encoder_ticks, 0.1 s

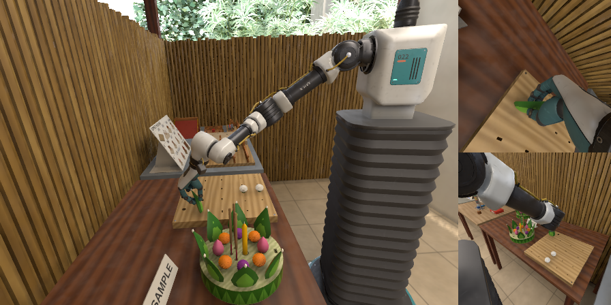R joints 3 54 62 33 -71 54, 287 -694 61, -24 21 -95, 26 -93 -27, 9, tips 15 35 125, 23 58 125, 7 59 125, -10 40 61, -21 40 55. Torso joints 447. Base. Camera 959 -391 493, -91 -23 -33, -23 97 -4
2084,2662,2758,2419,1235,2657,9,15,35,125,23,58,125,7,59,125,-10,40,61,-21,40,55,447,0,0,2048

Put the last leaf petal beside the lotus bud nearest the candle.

2042,2709,2823,2473,1213,2667,0,17,47,121,23,51,123,6,53,123,-10,40,59,-20,40,54,448,0,0,2048
